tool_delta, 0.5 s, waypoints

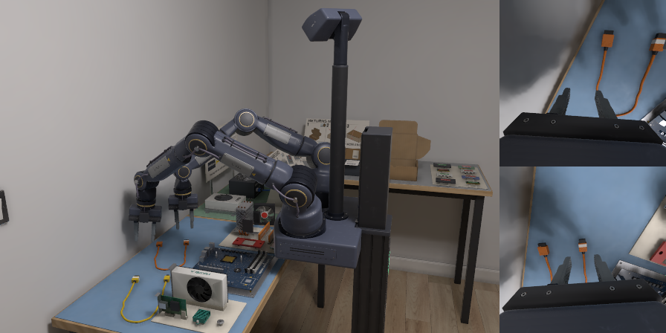R -267 670 1592, 1 100 -4, 100 0 9, 44. L -398 669 1480, -11 99 -1, 99 11 9, 48. Base. Camera 748, -1 26 96, 100 2 0

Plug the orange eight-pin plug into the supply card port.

R500499522501500500500 L500502518500500500500
